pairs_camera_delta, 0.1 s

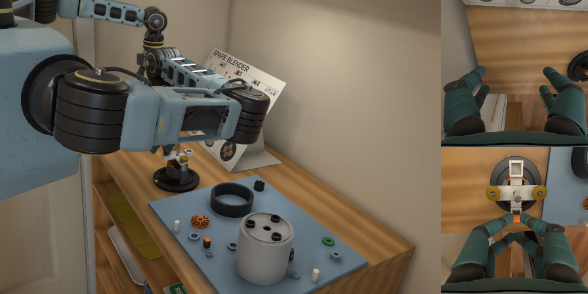R -157 -1 1027, -11 90 43, 50 42 -75, 6, tips 19 -8 131, 19 15 131, -19 6 130, -19 -5 130. L -213 -169 1244, -10 90 43, 52 42 -75, 91, tips 18 53 131, 19 -54 131, -19 -53 131, -19 53 131. Base. Camera 577, 10 -89 -44

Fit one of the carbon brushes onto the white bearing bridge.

R: position x=-1 y=+8 z=+4 rotation rx=-0.2 ry=-0.4 rz=+0.1 grip=-6 thumb thumb_x=+0 thumb_y=+12 thumb_z=-6 index index_x=+0 index_y=-19 index_z=-8 middle middle_x=+0 middle_y=-15 middle_z=-8 ring ring_x=+0 ring_y=+15 ring_z=-7 | L: position x=+0 y=+0 z=+0 rotation rx=+0.1 ry=+0.0 rz=+0.1 grip=+1 index index_x=+0 index_y=+0 index_z=+0 middle middle_x=+0 middle_y=+0 middle_z=+0 ring ring_x=+0 ring_y=+0 ring_z=+0 | base forward=+0 left=+0 turn_left=+0.0
